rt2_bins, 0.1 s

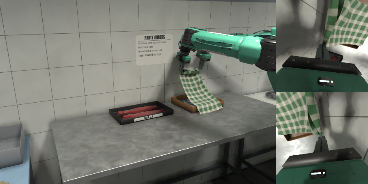R 813 -80 260, 29 -2 -96, 96 -5 29, 2. L 826 96 260, 29 -2 -96, -95 6 -29, 3. Base. Camera -490 1155 567, 85 -45 -27, -48 -88 -3

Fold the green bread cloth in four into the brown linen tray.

0 129 128 129 128 126 128 246 129 128 129 128 126 128 245 128 128 128
